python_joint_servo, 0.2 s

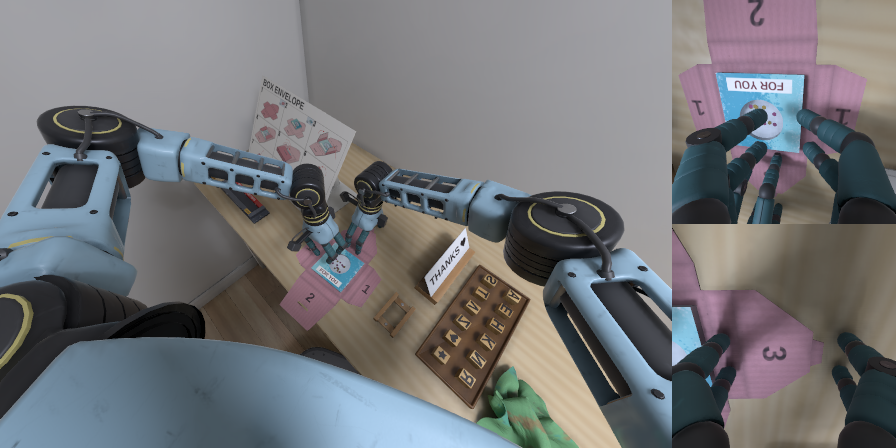R joints 84 -5 -113 60 -85 67 -94, 491 54 15, 2 0 -100, 93 -36 2, 99, tips 19 -58 131, 19 58 131, -19 58 131, -19 -58 131. L joints 93 49 -115 117 -92 61 135, 384 135 52, -6 -16 -98, 36 91 -17, 26, tips 19 19 131, 19 -23 131, -19 -25 132, -19 28 132. Torso joints 678. Base. Camera 120 23 587, 54 18 -82, 31 -95 0
right.servo_j([1.469, -0.082, -1.970, 1.043, -1.479, 1.178, -1.644])
right.gripper.move(0.099)
right.move_thumb(0.019, -0.058, 0.131)
right.move_index(0.019, 0.058, 0.131)
right.move_middle(-0.019, 0.058, 0.131)
right.move_ring(-0.019, -0.058, 0.131)
left.servo_j([1.620, 0.850, -2.009, 2.040, -1.602, 1.068, 2.349])
left.gripper.move(0.026)
left.move_thumb(0.019, 0.019, 0.131)
left.move_index(0.019, -0.023, 0.131)
left.move_middle(-0.019, -0.025, 0.132)
left.move_ring(-0.019, 0.028, 0.132)
torso.move(0.678)
base.move(0.000, 0.000, 0.000)

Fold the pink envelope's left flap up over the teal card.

right.servo_j([1.465, -0.097, -2.009, 1.062, -1.529, 1.146, -1.586])
right.gripper.move(0.098)
right.move_thumb(0.019, -0.056, 0.131)
right.move_middle(-0.019, 0.057, 0.131)
right.move_ring(-0.019, -0.056, 0.132)
left.servo_j([1.609, 0.909, -1.996, 2.009, -1.536, 1.057, 2.236])
left.gripper.move(0.014)
left.move_thumb(0.019, 0.015, 0.131)
left.move_index(0.019, -0.015, 0.131)
left.move_middle(-0.019, -0.016, 0.131)
left.move_ring(-0.019, 0.016, 0.132)
torso.move(0.677)
